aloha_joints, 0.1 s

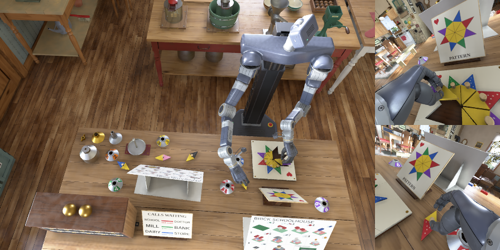R joints 27 51 -32 45 69 -59 -37, 683 -199 64, 6 38 -92, 89 40 22, 33, tips 15 23 124, 24 70 125, 7 71 125, -10 40 66, -21 39 60. L joints -8 20 -27 94 -27 -79 66, 542 55 68, 26 -13 -96, -86 -48 -17, 7, tips 15 -35 124, 24 -56 125, 6 -57 125, -10 -43 56, -22 -42 51. Torso joints 580. Base. Camera 1218 -501 1664, -49 -4 -87, -7 100 -1
[-0.132, 0.354, -0.476, 1.649, -0.464, -1.386, 1.151, 0.07, 0.015, -0.035, 0.124, 0.024, -0.056, 0.125, 0.006, -0.057, 0.125, -0.010, -0.043, 0.056, -0.022, -0.042, 0.051, 0.466, 0.899, -0.561, 0.785, 1.198, -1.026, -0.647, 0.34, 0.015, 0.023, 0.124, 0.024, 0.070, 0.125, 0.007, 0.071, 0.125, -0.010, 0.040, 0.066, -0.021, 0.039, 0.060, 0.580, 0.000, 0.000, 0.000]

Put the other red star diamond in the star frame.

[-0.129, 0.355, -0.474, 1.648, -0.461, -1.384, 1.147, 0.00, 0.015, -0.046, 0.121, 0.023, -0.053, 0.123, 0.006, -0.051, 0.123, -0.010, -0.043, 0.056, -0.021, -0.042, 0.051, 0.466, 0.897, -0.562, 0.788, 1.196, -1.025, -0.643, 0.34, 0.015, 0.023, 0.124, 0.024, 0.070, 0.125, 0.007, 0.071, 0.125, -0.010, 0.041, 0.065, -0.021, 0.039, 0.060, 0.580, 0.000, 0.000, 0.000]
